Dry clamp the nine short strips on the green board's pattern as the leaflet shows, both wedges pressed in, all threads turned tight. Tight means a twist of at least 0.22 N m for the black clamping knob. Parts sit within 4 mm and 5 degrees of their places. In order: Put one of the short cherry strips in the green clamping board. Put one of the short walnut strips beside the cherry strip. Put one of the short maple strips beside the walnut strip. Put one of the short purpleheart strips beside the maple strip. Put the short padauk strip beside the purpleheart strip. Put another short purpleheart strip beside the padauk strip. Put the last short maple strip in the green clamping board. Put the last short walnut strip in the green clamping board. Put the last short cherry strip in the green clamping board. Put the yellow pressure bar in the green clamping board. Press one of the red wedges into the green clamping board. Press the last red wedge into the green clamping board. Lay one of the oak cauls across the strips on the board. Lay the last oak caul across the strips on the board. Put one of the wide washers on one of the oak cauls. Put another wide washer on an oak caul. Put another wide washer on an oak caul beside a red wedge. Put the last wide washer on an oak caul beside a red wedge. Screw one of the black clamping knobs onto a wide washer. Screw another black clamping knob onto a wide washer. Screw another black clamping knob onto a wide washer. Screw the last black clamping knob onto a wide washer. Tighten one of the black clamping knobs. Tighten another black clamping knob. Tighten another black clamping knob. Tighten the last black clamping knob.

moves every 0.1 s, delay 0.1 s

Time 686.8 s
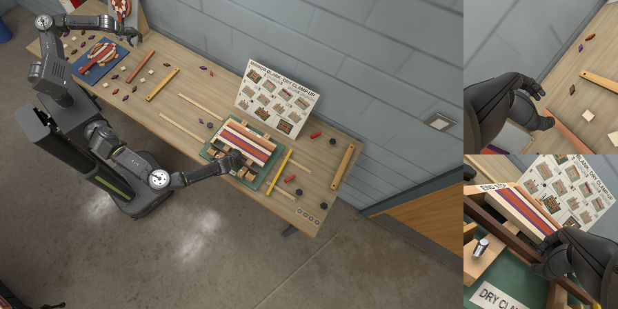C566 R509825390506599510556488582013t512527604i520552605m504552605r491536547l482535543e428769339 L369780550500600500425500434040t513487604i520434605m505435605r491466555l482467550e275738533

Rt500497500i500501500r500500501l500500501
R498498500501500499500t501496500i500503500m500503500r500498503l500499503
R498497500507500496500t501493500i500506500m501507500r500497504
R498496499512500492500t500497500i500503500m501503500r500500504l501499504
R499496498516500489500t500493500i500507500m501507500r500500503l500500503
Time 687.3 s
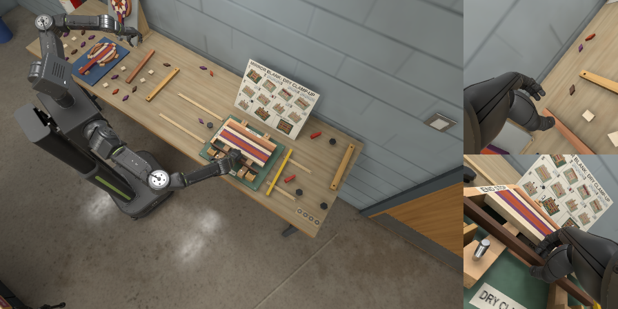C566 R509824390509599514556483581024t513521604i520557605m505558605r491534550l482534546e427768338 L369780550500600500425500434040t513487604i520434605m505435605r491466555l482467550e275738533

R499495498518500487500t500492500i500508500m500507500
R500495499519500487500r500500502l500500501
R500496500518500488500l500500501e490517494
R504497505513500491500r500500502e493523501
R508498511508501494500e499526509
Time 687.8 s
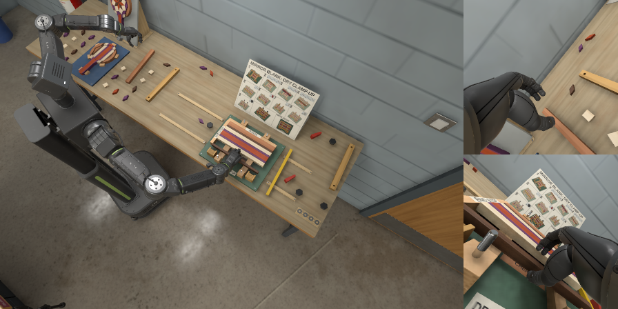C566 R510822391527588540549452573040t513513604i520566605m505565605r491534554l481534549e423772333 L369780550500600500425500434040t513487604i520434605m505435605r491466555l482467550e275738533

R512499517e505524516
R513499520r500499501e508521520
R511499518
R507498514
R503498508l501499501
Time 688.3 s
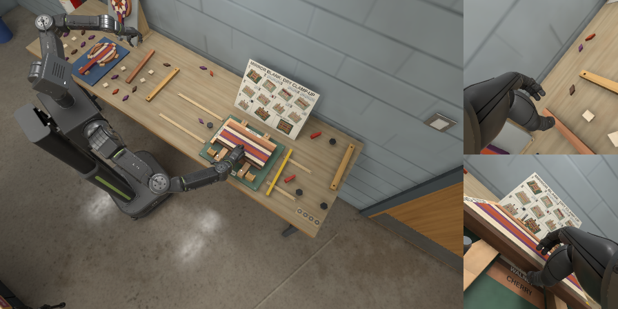C566 R516822398529586542549449571040t513513604i520566605m505565605r492533556l481534549e425780339 L369780550500600500425500434040t513487604i520434605m505435605r491466555l482467550e275738533

hold
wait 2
Rt500501500
R498499499m500501501 L498501500500501500500t500503500i500497500m500497500
R496499495t500502501 L496506502500507499500t500504500i500496500m500496500
R493496491 L493511504500514497500
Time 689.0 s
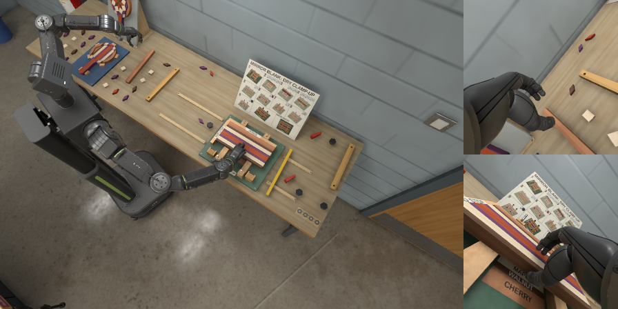C566 R516822399529586542549449571041t513512604i520566605m505566605r492533556l482533550e425780340 L369780550500600500424500435042t513488604i520433605m505433605r491466555l482467550e275738533

R492484489t500501500e494492487 L490515505500520497500
R492470491e495483485 L489517505501522496500
R493457495t500499500e497472484 L490517505501522496500
R492451502499500501500t500499500 L490517505500522496500
R482453515496502504500 L491517506500522496500
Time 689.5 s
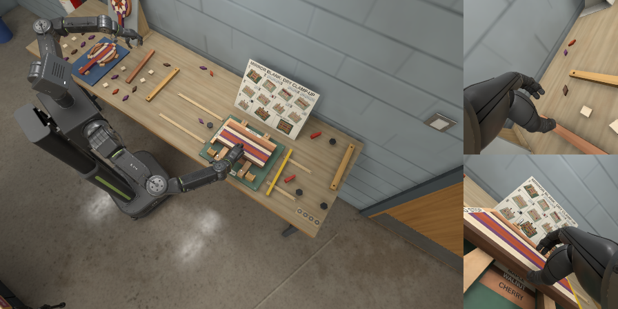C566 R514812396529586542549449570040t513513605i520566605m505566606r492533556l482533550e423771333 L366787552504600500409504459047t513491604i520431605m505431605r491466555l482467550e268745532

R469460528493504507500 L490517506500522496500
R457468538491505509500 L490518506501521496500
R452472543490505509500 L490517506501521496500
R451474545490506510500 L490517506501522497500
R453476545489507510500 L491517506500522497500
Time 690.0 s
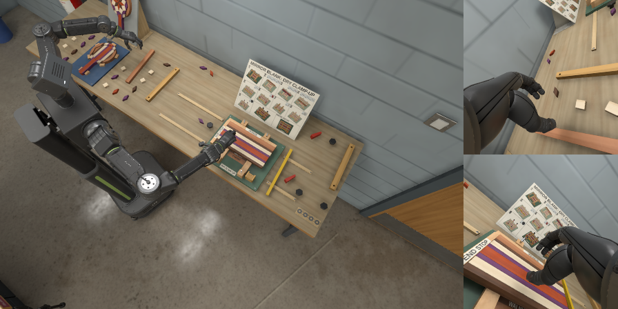C566 R501798407523592531557461573040t513513605i520566605m505566606r492533556l482533550e422756329 L363794555509600498401509488047t513491604i520431605m505431605r491466555l482467550e265749531

R455476545489508510500 L491517505500522497500
R456476544489508509500 L491517505501522496500
R455475544489508509500e525536542 L491517505501522496500
R454476544489507509500e528522549 L491518505501521496500
R457478541490506509500e528502550 L492521505500519497500
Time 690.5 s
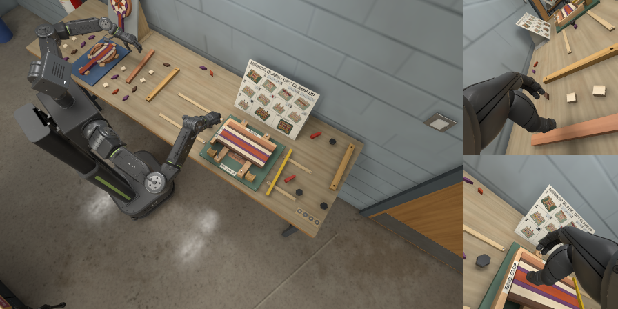C566 R481788426511598514569482571040t513513605i520566605m505566606r492533556l482533550e428767338 L359802557513599495403514520047t513491604i520431605m505431605r491466555l482467550e267752532

R461480538491505508500e525475541 L493526504500516497500
R467483530492504507500e519458529 L495530503500513498500
R479489517495503505500e511463517 L496538501501509498500
R490494506 L497540500501506499500
L498530499
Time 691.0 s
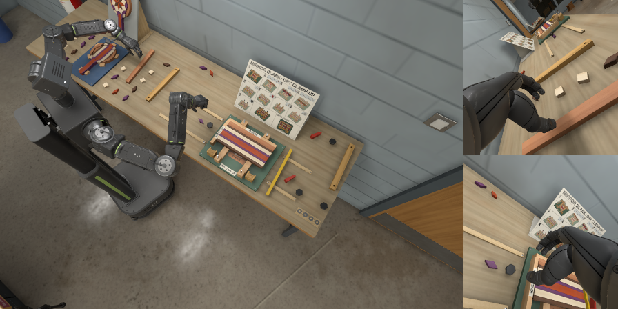C566 R464780442500600500575500566040t513513605i520566605m505566606r492533556l482533550e437758354 L357816559516598492412518543047t513491604i520431605m505431605r491466555l482467550e273756535

hold
R500499499500500500500
L499500499
hold
L499502499
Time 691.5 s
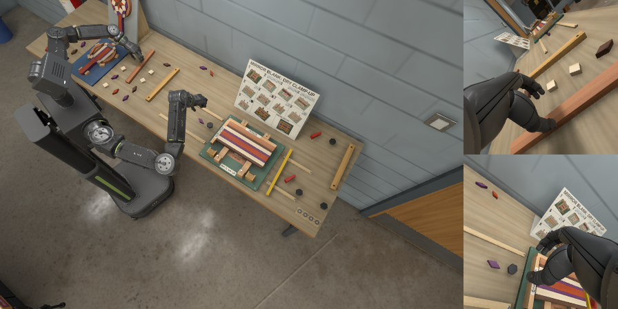C566 R464780442500600500576501566040t513513605i520566605m505566606r492533556l482533550e438758354 L357821559516598492412518545047t513491604i520431605m505431605r491466555l482467550e274758535

L499511497
L498521495t500496500i500503500m500503500e506504502
L498526495t500494500i500505500m500505500
L499525497i500505500m500505500
L499521498t500495500i500505500m500505500
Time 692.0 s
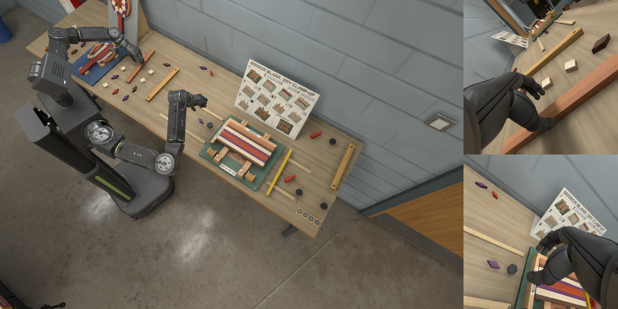C566 R464780442500600500575500566040t513513605i520566605m505566606r492533556l482533550e438758354 L356827558516598492412518545042t513488604i520433605m505433605r491466555l482467550e275759535

L499516499t500499500i500502500m500502500
L499509499t500495499i500503500m500503499
Lt500498500m500502500
Lt500495500i500502500m500503500
Lt501489498i500505499m500506499r500500498l500500498
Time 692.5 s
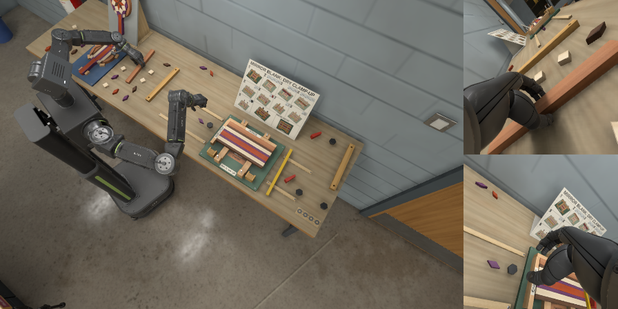C566 R464780442500600500575500566040t513513605i520566605m505566606r492533556l482533550e438758354 L356834558516598492412518545031t513482604i520438605m505439605r491466555l482467550e277761536

Lt501482495i499509498m500509497l501500498
Lt501482495i499509498m499509497r500500498
Lt501484495r500500498l501500498
Lt501483495i499510498m499510497r500500498
Lt502482495m500511497r500500498l500500498
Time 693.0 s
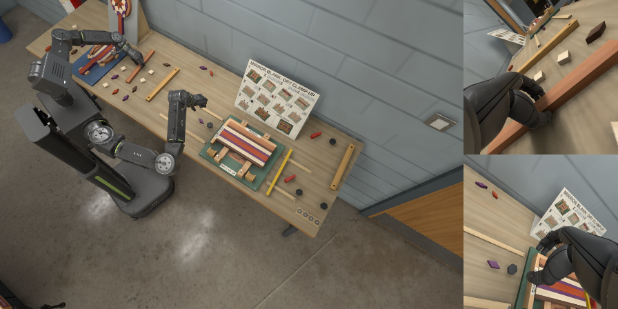C566 R464780442500600500575500566040t513513605i520566605m505566606r492533556l482533550e438758354 L356834558515598492412517545023t513477604i520441605m505441605r492466552l483467547e277761536

Lr500500498l500500498
hold
Lt502481494m500510497r500500498l500499498
hold
Lr500499498
hold
L500500499
hold
Lr500499499l500499499
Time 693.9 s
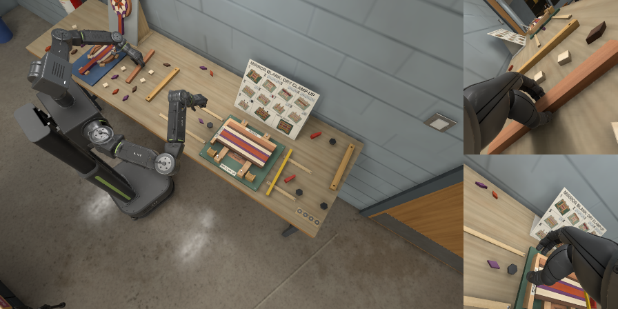C566 R464780442500600500575500566040t513513605i520566605m505566606r492533556l482533550e438758354 L356834558516598492412517545023t513478604i520442605m506442605r492465548l482466544e277761536

hold
hold
L500482500
L500464500
L499449499
L499446498500499500500
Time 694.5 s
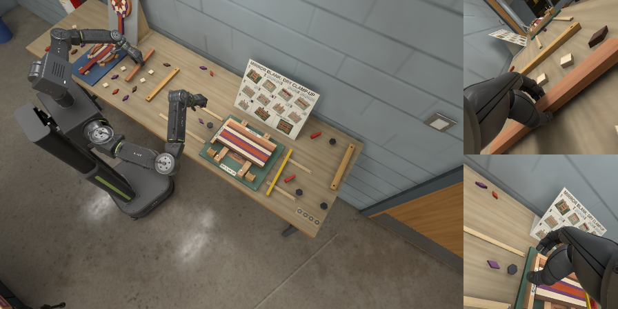C566 R464780442500600500575501566040t513513605i520566605m505566606r492533556l482533550e438758354 L357829558516598492412517545023t513478604i520442605m506442605r492464547l482465543e276760535

L502447496501496501500
L507451494501491502500
R500500499 L512465490502486503500
L515480487502482503500
L517492485502479502500
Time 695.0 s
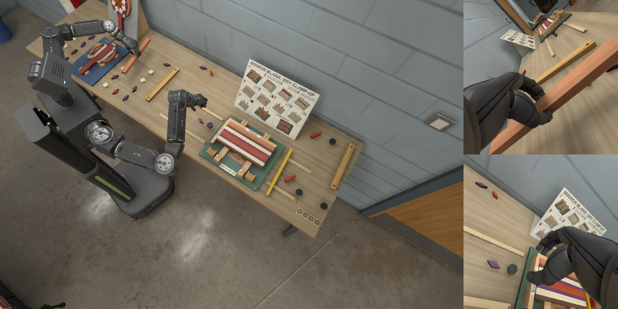C566 R464780442500600500575501566040t513513605i520566605m505566606r492533556l482533550e438758354 L358808557514599495408515537023t513478604i520442605m506442605r492464547l482465543e269754533

L518497484502478501500
L518498484502478498500e499493499
L517498484502478496500
L516499485502479492500
L515499485502480490500
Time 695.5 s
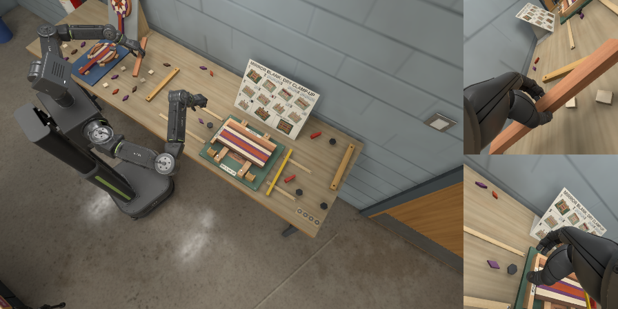C566 R464780442500600500575501566040t513513605i520566605m505566606r492533556l482533550e438757354 L366807551513599503401513506023t513478604i520442605m506442605r492464547l482465543e267751533

L514499486502481487500
L513499486501482486500
L513499486501483486500
L513500486501483486500
L513499486502482485500
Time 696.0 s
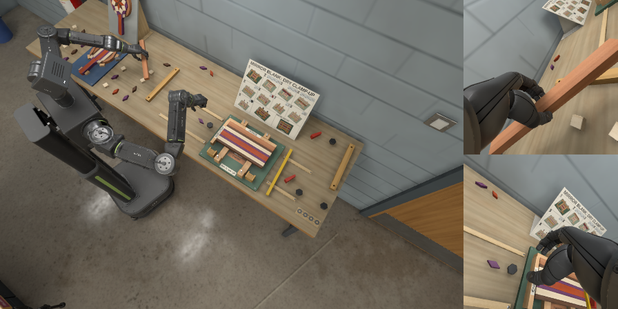C566 R464780442500600500575501566040t513513605i520566605m505566606r492533556l482533550e438757354 L373807545529595512408531476023t513478604i520442605m506442605r492464547l482465543e267754532

L513499487502483485500
L509498491501488489500
hold
hold
L499499499501499499500
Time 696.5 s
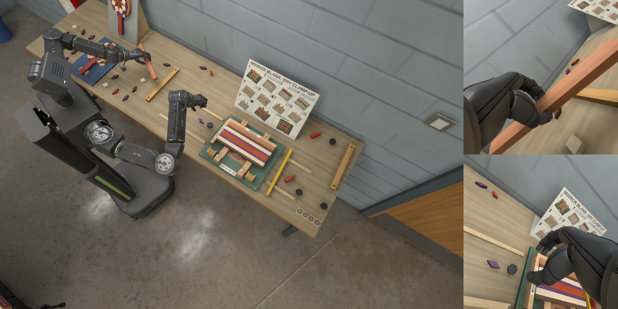C566 R464780442500600500575501566040t513513605i520566605m505566606r492533556l482533550e438757354 L378807541540589519419545461023t513478604i520442605m506442605r492464547l482465543e269758533

hold
hold
hold
hold
B500498500
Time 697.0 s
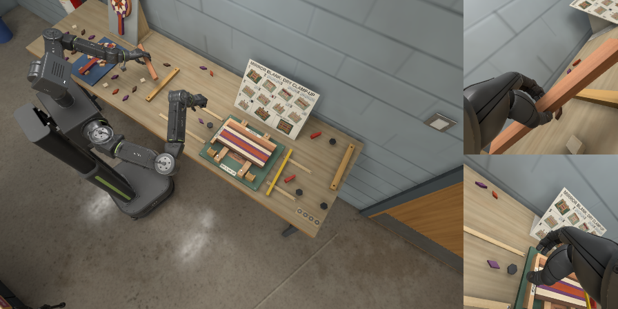C566 R464780442500600500575501566040t513513605i520566605m505566606r492533556l482533550e438757354 L378807541541589521420546461023t513478604i520442605m506442605r492464547l482465543e269758533

B499494502
B499489503
B499485504
B499481505
B498476507
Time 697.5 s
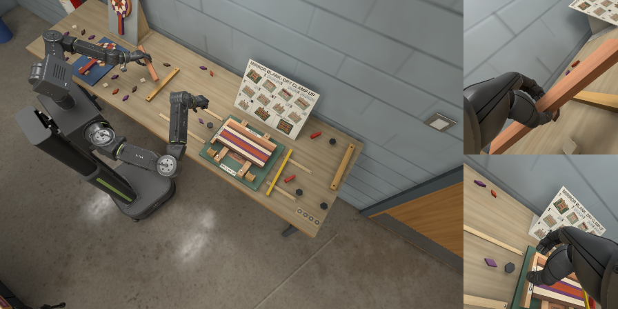C566 R467780439500600500575500566040t513513605i520566605m505566606r492533556l482533550e442757350 L380807537541589521421546460023t513478604i520442605m506442605r492464547l482465543e271758527

B497472508
B497468508
Lt500481494i499508498m499510496 B497464509
B497460511
B497456512
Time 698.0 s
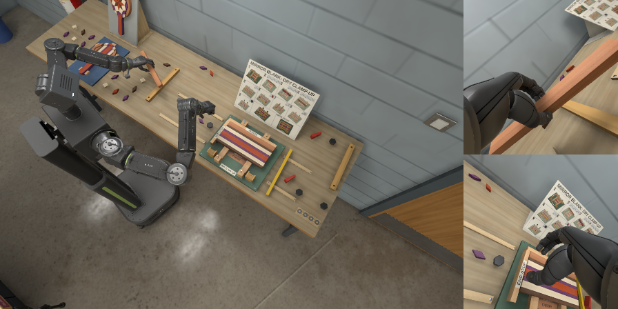C566 R476780430500600500573500569040t513513605i520566605m505566606r492533556l482533550e451757342 L386807526540589522422546458023t513478604i520442605m505442605r492464547l482465543e276758515

B497453513
B496450514
B496446514
B496443515
B496441516
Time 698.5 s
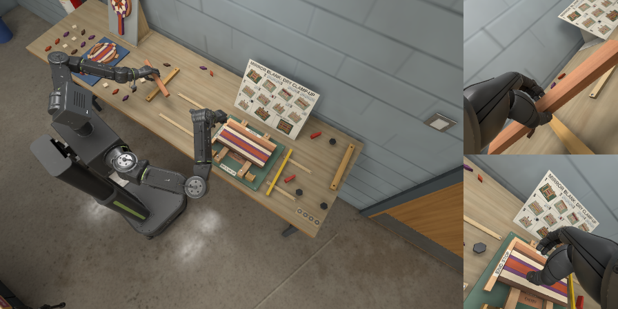C566 R491780417500600500569500572040t513513605i520566605m505566606r492533556l482533550e471757329 L396807508539589524424546454023t512478604i519442605m505442605r492464547l482465543e287758493

B495438517
B495435518
B495433518
B496432518
B495430519
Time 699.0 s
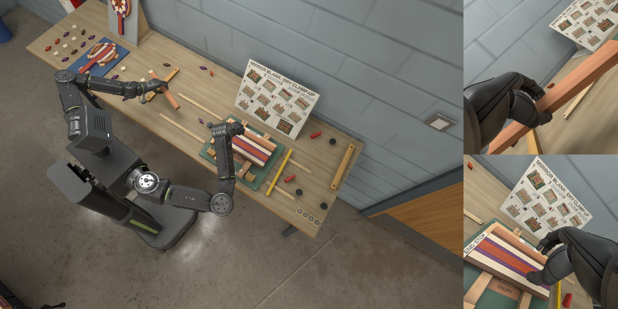C566 R514780399500600500564500577040t513513605i520566605m505566606r492533556l482533550e502757308 L413806483537589527428546448023t512478604i519442605m505442605r492464547l482465543e307758458

B495429520
B495428520
B495427519
B495426520
B495426520
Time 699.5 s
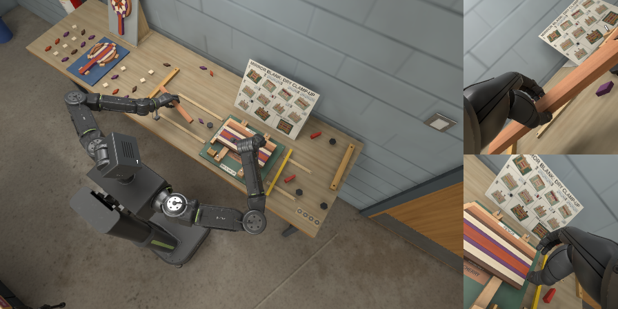C566 R536780385500600500559500581040t513513605i520566605m505566606r492533556l482533550e527757295 L429807462535589529431546444023t512478604i519442605m505442605r492464547l482465543e323758432

B495426520
B495426520
B495426520
B495427520
B495429519
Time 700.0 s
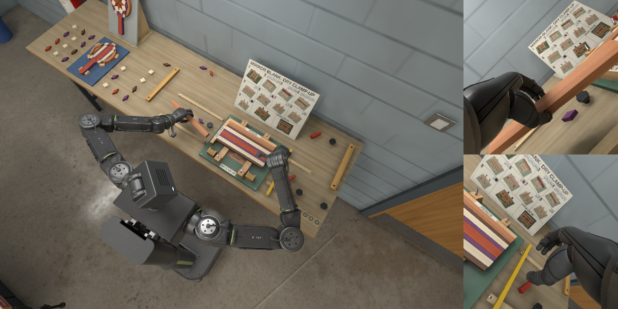C566 R565780369500600500552500586040t513513605i520566605m505566606r492533556l482533550e566757277 L452806437533589532436546438023t512478604i519442605m505442605r492464547l482465543e351758395

B495430519
B495432518
B495433518
B495435518
B496438517
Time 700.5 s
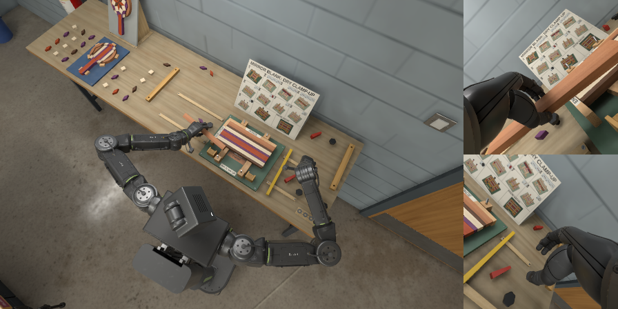C566 R587780358500600500546501589040t513513605i520566605m505566606r492533556l482533550e591757267 L471807419530589534440546434023t512478604i519442605m505442605r492464547l482465543e370758374

B496440516
B496443515
B496446515
B496449514
B496452513
